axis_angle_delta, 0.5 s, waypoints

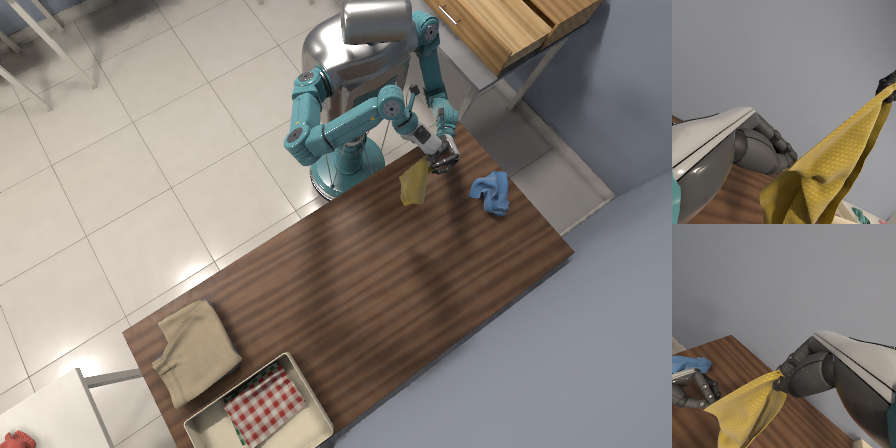R 517 -108 533, 13 24 -96, 97 18 17, 0, tips 14 43 124, 22 50 126, 6 49 126. L 512 -25 347, 19 -98 -2, -97 -18 -15, 0, tips 12 -42 124, 21 -45 124, 3 -52 126. Base. Camera 783 -613 1487, -24 16 -96, 55 83 0

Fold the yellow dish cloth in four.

right position: 0.0 0.0 0.0; rotation: -0.97 0.00 -0.26 0.3; thumb: 0.5 3.2 -1.7; index: -0.3 -2.3 -1.2; middle: 0.0 -1.2 -0.7
left position: 0.0 -0.2 -0.2; rotation: -0.92 0.22 -0.33 0.7; thumb: 0.8 -3.2 -1.7; index: -0.3 1.8 -1.0; middle: 0.2 1.2 -0.7
base: 0.0 0.0 0.0
